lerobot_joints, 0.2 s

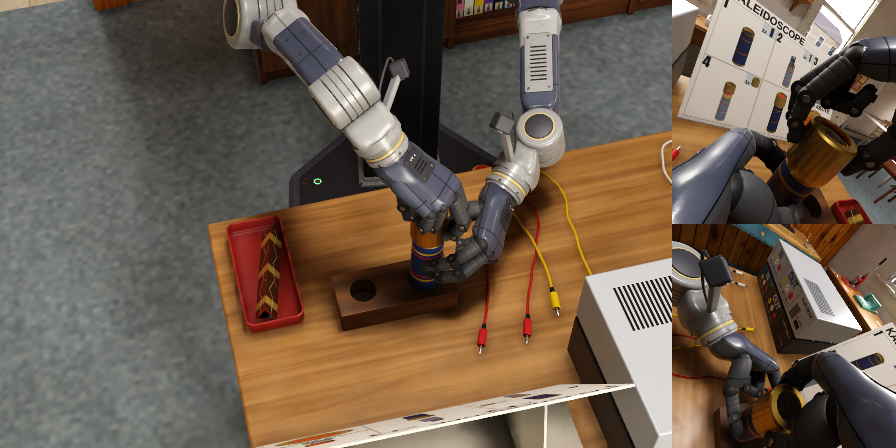R joints 4 44 -27 66 42 -77 -39, 579 -13 170, 0 -1 -100, 48 88 -1, 43, tips 15 18 124, 23 76 125, 5 75 125, -9 40 60, -21 40 54. L joints -14 15 9 62 77 -33 -12, 580 -14 97, 17 -91 -37, -98 -18 0, 35, tips 15 -21 124, 24 -70 125, 6 -72 125, -10 -43 56, -22 -42 51. Torso joints 647. Base. Camera 1470 -126 1311, -62 -1 -79, 4 100 -4
{"right_j1.pos": 3.7, "right_j2.pos": 44.1, "right_j3.pos": -27.5, "right_j4.pos": 66.0, "right_j5.pos": 42.1, "right_j6.pos": -76.6, "right_j7.pos": -38.7, "right_grip.pos": 45, "right_thumb_x.pos": 14.6, "right_thumb_y.pos": 17.7, "right_thumb_z.pos": 124.2, "right_index_x.pos": 23.1, "right_index_y.pos": 75.8, "right_index_z.pos": 125.1, "right_middle_x.pos": 5.3, "right_middle_y.pos": 75.4, "right_middle_z.pos": 124.6, "right_ring_x.pos": -9.5, "right_ring_y.pos": 40.3, "right_ring_z.pos": 59.7, "right_little_x.pos": -21.0, "right_little_y.pos": 40.2, "right_little_z.pos": 53.8, "left_j1.pos": -14.3, "left_j2.pos": 15.0, "left_j3.pos": 8.7, "left_j4.pos": 61.7, "left_j5.pos": 76.7, "left_j6.pos": -33.0, "left_j7.pos": -11.8, "left_grip.pos": 37, "left_thumb_x.pos": 14.7, "left_thumb_y.pos": -20.9, "left_thumb_z.pos": 124.2, "left_index_x.pos": 23.5, "left_index_y.pos": -70.3, "left_index_z.pos": 125.5, "left_middle_x.pos": 6.5, "left_middle_y.pos": -71.9, "left_middle_z.pos": 125.0, "left_ring_x.pos": -10.4, "left_ring_y.pos": -43.1, "left_ring_z.pos": 55.6, "left_little_x.pos": -21.9, "left_little_y.pos": -41.6, "left_little_z.pos": 50.7, "t1.pos": 646.9, "forward.pos": 0.0, "left.pos": 0.0, "turn_left.pos": 0.0}

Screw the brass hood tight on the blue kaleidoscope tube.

{"right_j1.pos": 0.9, "right_j2.pos": 38.2, "right_j3.pos": -27.7, "right_j4.pos": 75.6, "right_j5.pos": 22.5, "right_j6.pos": -73.1, "right_j7.pos": -7.6, "right_grip.pos": 29, "right_thumb_x.pos": 18.6, "right_thumb_y.pos": 52.6, "right_thumb_z.pos": 113.1, "right_index_x.pos": 21.4, "right_index_y.pos": 56.2, "right_index_z.pos": 120.2, "right_middle_x.pos": 5.2, "right_middle_y.pos": 57.9, "right_middle_z.pos": 118.9, "right_ring_x.pos": -9.5, "right_ring_y.pos": 40.9, "right_ring_z.pos": 57.9, "right_little_x.pos": -20.8, "right_little_y.pos": 40.2, "right_little_z.pos": 52.8, "left_j1.pos": -14.3, "left_j2.pos": 15.0, "left_j3.pos": 8.7, "left_j4.pos": 61.6, "left_j5.pos": 76.6, "left_j6.pos": -32.9, "left_j7.pos": -11.8, "left_grip.pos": 21, "left_thumb_x.pos": 17.4, "left_thumb_y.pos": -56.0, "left_thumb_z.pos": 112.2, "left_index_x.pos": 21.7, "left_index_y.pos": -54.3, "left_index_z.pos": 121.3, "left_middle_x.pos": 5.6, "left_middle_y.pos": -53.8, "left_middle_z.pos": 118.0, "left_ring_x.pos": -10.2, "left_ring_y.pos": -42.6, "left_ring_z.pos": 55.7, "left_little_x.pos": -21.5, "left_little_y.pos": -41.6, "left_little_z.pos": 50.7, "t1.pos": 646.9, "forward.pos": 0.0, "left.pos": 0.0, "turn_left.pos": 0.0}
